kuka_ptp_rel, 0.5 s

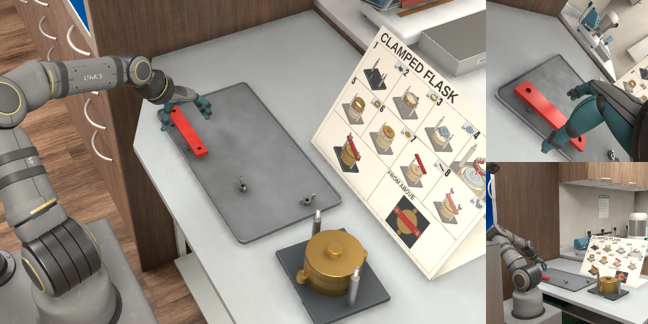R joints 75 -47 110 103 27 33 34, 416 334 49, 0 0 -100, 100 0 0, 81, tips 12 -11 103, 17 89 104, 4 89 106. Torso joints 529. Base. Camera 27 -698 1038, 32 62 -72, 89 -46 0

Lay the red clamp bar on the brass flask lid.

PTP_REL {A1 0.50, A2 -0.58, A3 0.83, A4 0.17, A5 0.49, A6 -0.81, A7 0.02}
GRIP(49.0)
SET_thumb({thumb_x 0.1, thumb_y 18.1, thumb_z 1.3})
SET_index({index_x -0.2, index_y -20.9, index_z 1.1})
SET_middle({middle_x 0.2, middle_y -21.4, middle_z -0.6})
